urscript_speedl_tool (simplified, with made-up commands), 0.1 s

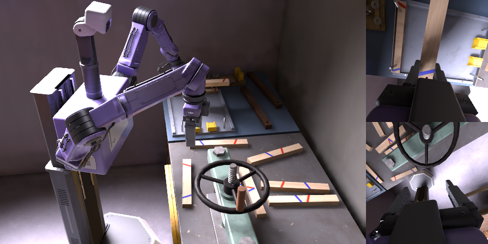R 24 737 1002, 0 100 0, -22 0 -98, 94. L -10 1036 1863, 34 94 2, 9 -1 -100, 37. Base. Camera 1197, -1 57 82, 100 1 0

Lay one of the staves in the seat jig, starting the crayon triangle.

right: speedl(in_tool([0.000, 0.000, 0.000, 0.00, 0.00, 0.00]), a=5)
right: rq_move(0)
left: speedl(in_tool([-0.077, -0.119, 0.045, 0.01, 0.01, -0.04]), a=5)
left: rq_move(254)
set_base([0.000, 0.000, 0.00])
